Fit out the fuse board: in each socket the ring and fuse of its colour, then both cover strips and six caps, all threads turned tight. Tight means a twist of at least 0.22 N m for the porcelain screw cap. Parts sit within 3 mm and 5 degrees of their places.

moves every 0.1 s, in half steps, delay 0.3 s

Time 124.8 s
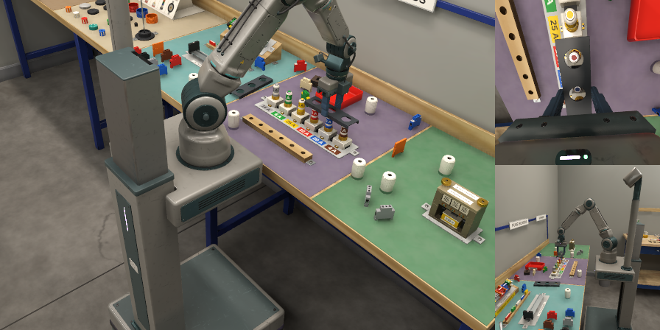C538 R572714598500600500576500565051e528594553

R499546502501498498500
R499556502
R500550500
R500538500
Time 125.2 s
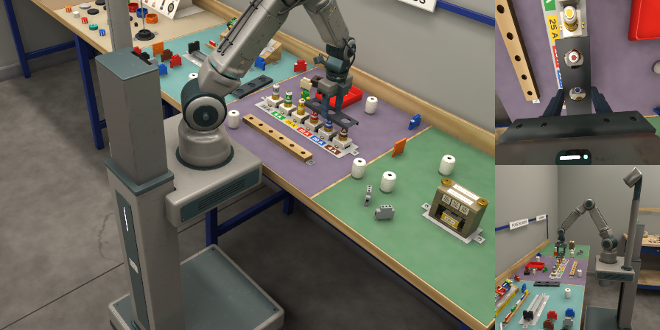C538 R572720599500600500576500565051e531596555

R500526500
R500514500
hold
hold
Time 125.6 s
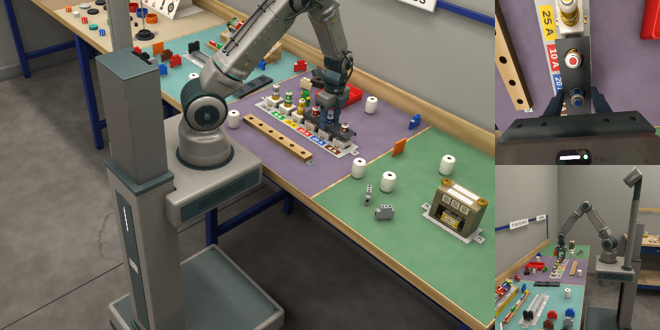C538 R572727599501600500576499565051e535600557

hold
R500500500
R500504500498500501500
R499506502
R499510502
R500510500
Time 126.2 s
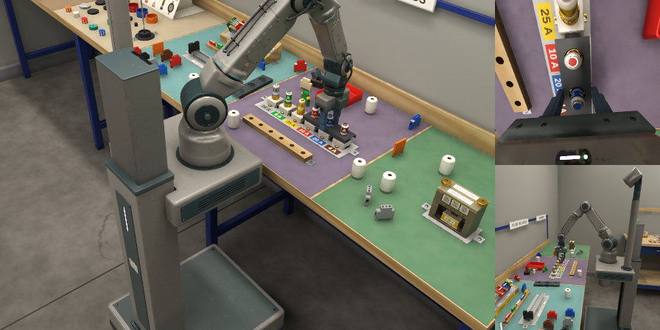C538 R572728599500600500576500565051e536601558

R501510498
R500512500
R500512500
R500512500
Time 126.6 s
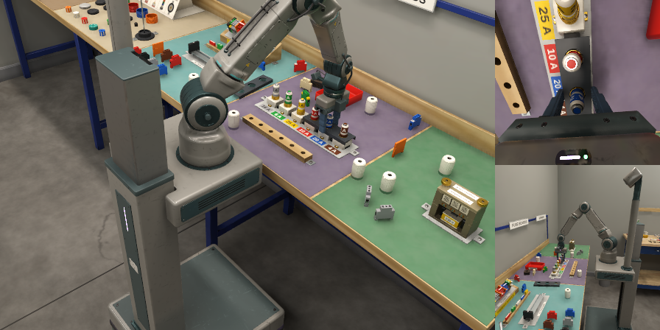C538 R572730599500600499576500566051e537602559

R500510500
hold
hold
R500500500500500500500
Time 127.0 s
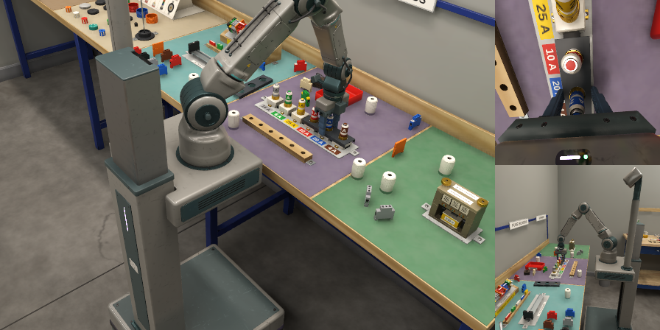C538 R572732599500600499576500566051e538603560

hold
hold
hold
R502500501500500500511
hold
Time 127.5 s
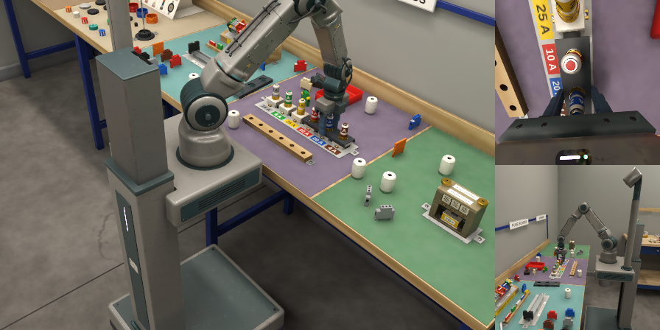C538 R572732599500600499575500566051e538603559

R500500500
hold
R500490500
R501466498
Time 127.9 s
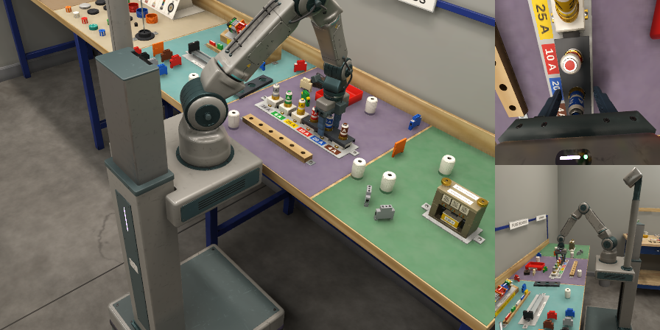C538 R572732599500600499575501566062e538603559

R498438501500502500500
R491412510500508500500
R477410529500518500500
R449436562500532500500
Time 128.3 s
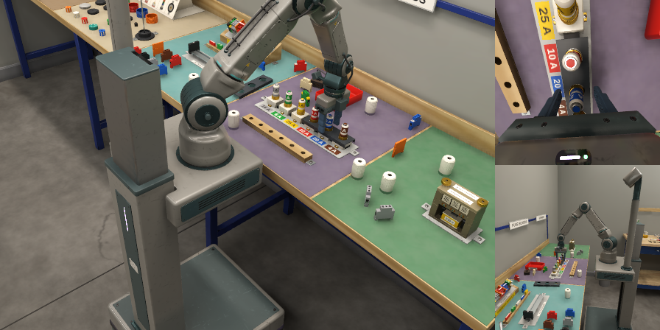C538 R572725599500600500576500565062e534599557

R426468591500542500500
R419490604500546500500
R419498604499546502500
R417500601499546502500
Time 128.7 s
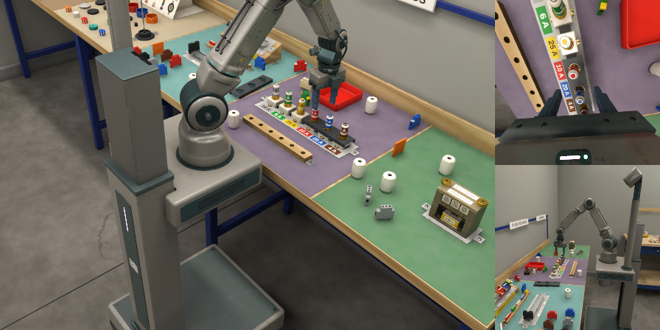C538 R560711614501600499590500544062e523592561

R417500603500546500500
R417500603502546501500
R417500601502546501500
R419500602500546500500
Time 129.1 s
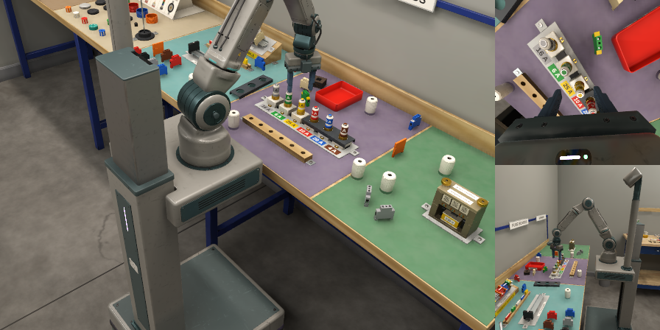C538 R545711633501600499599500515062e516593575

R417502603500548500500
R417502601502548501500
R423504597502546501500
R427512589499546502500
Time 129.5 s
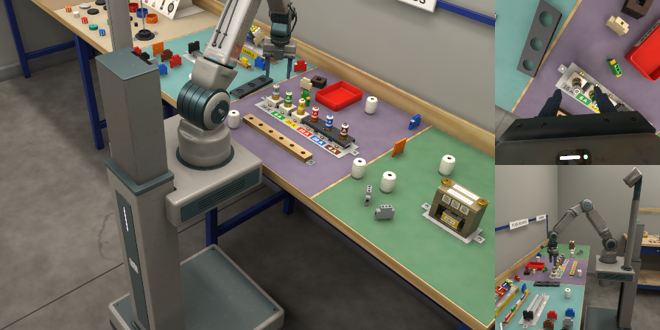C538 R525711658501600499597499476062e508598590

R439524576500546500500
R461534551502546501500
R480538526502540501500
R495534509502524501500
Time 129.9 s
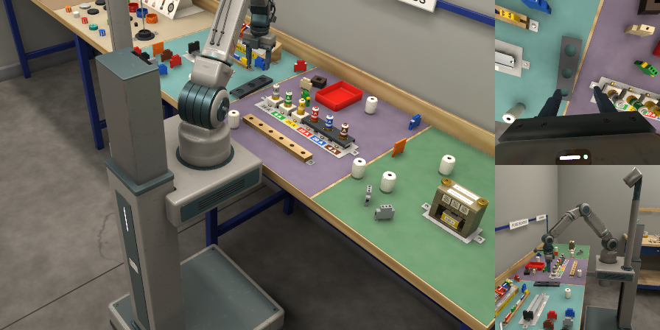C538 R510715676501600499583499445062e500605603

R499524502500510500500
R501512498500502500500
R501502498
hold
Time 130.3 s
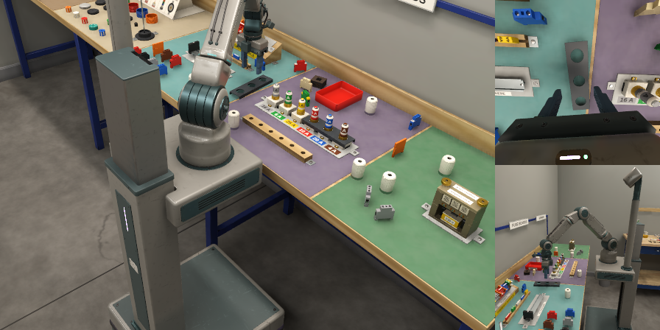C538 R509721678500600499573499432062e497610609

hold
R503516497
R505532495
R505546495
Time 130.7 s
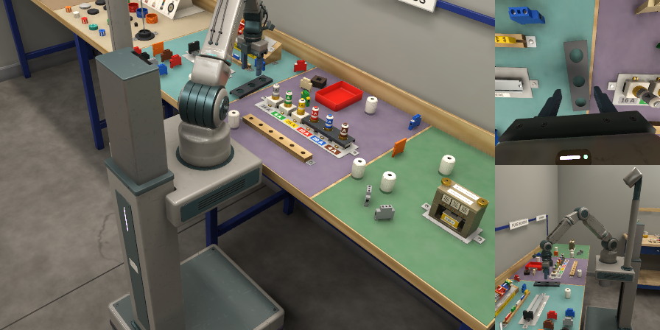C538 R509721678500600499574499432062e497610609

R502550499
R500546500
R500536500
R500526500
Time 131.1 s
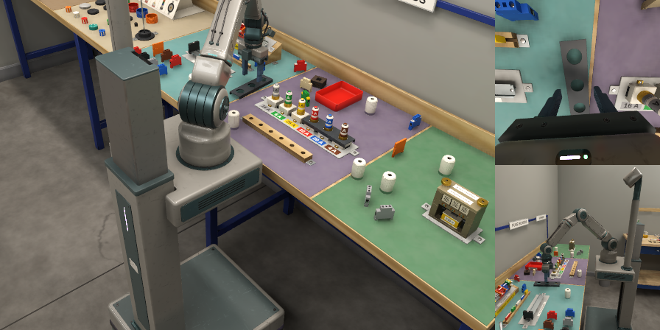C538 R510730677500600499574499433062e499614612

R501518498
R500510500
hold
hold
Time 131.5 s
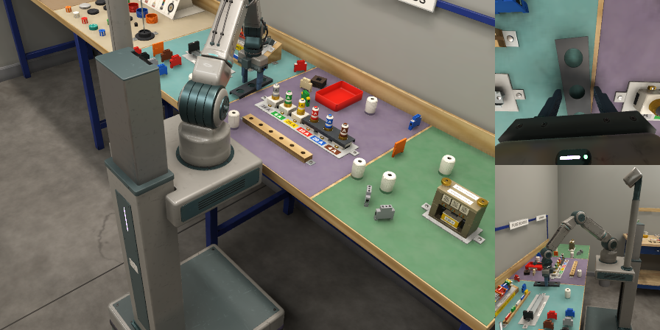C538 R510736677500600499574499433062e499617614

hold
R500498500502500501460
R500500500500500500460
R501500498500500500460
R500500500500500500490
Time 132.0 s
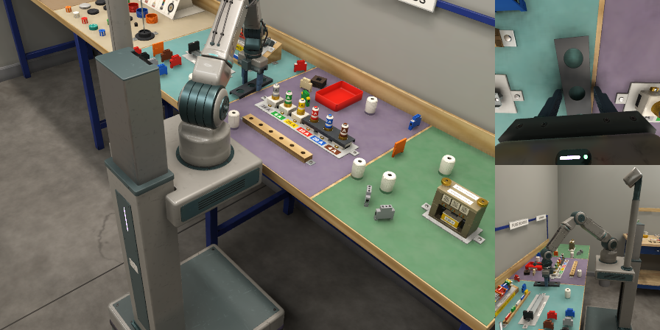C538 R510736677500600500574500433051e499617614

R500486500500500500490
R500460500500500500490
R503430497502492501500
R507408491500476500500
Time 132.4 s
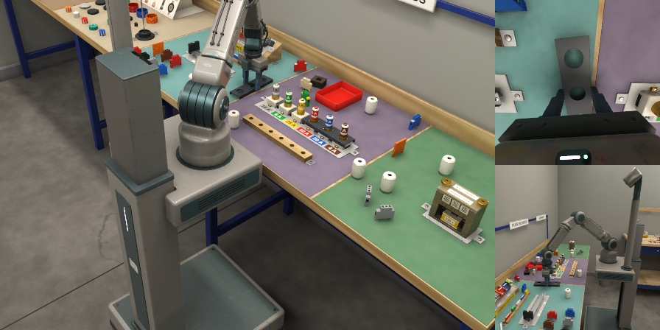C538 R510735677500600500574500433051e499617614

R517404476500458500500
R534412454500442500500
R554436428500434500500
R565466410498430499500
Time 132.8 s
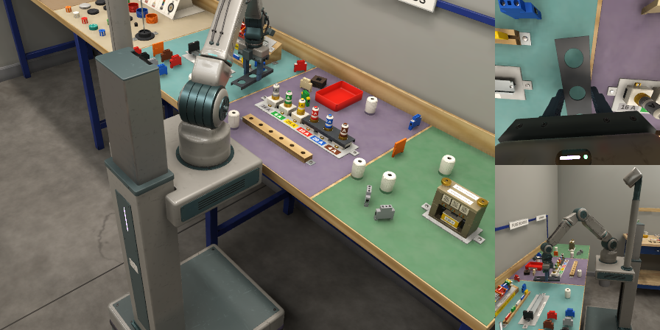C538 R511720676500600500581500442051e500607605

R571490404499430498500
R573498402501430498500
R569500405500430500500
R561502416498430499500
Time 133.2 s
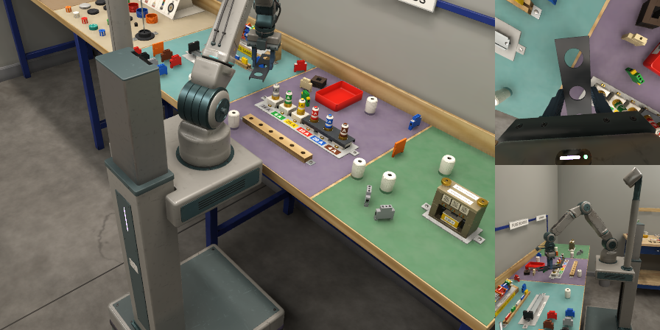C538 R522709660500600500599500487051e508597589

R550506433498430499500
R537508450501430498500
R524512467501446498500
R511518484498472499500
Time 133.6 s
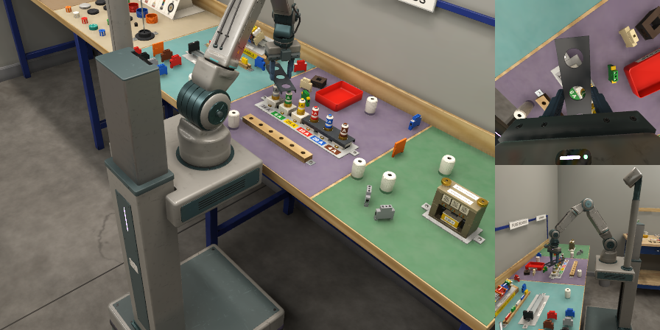C538 R537710641500600500592500538051e515594577

R503516497
R500508500500500500500
hold
hold
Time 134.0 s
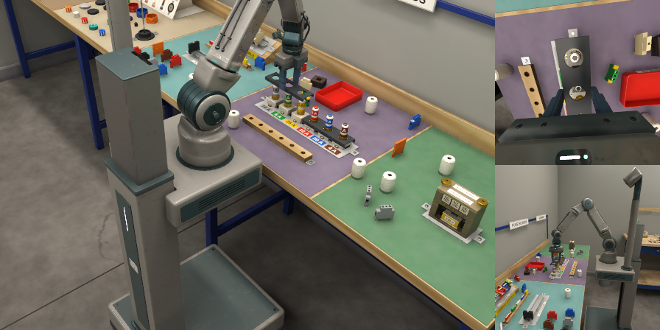C538 R541713635500600500576500566051e519595574

hold
R504526499
R504552499
R504558499
